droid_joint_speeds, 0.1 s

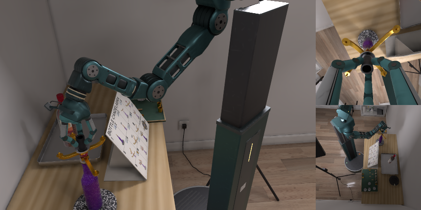R joints -80 47 81 9 -89 170, 165 562 350, -1 0 -100, 5 -100 0, 21, tips 0 -22 152, 15 8 152, -15 9 152. Torso joints 759. Base. Camera -511 856 901, 61 -59 -52, -70 -71 -2

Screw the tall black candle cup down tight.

[0.00, 0.03, -0.11, 0.00, 0.08, -0.01, 0.96, 0.000, -0.043, 0.019, 0.060, 0.030, 0.040, -0.054, 0.032, 0.033, 0.000, 0.000, 0.000, 0.00]
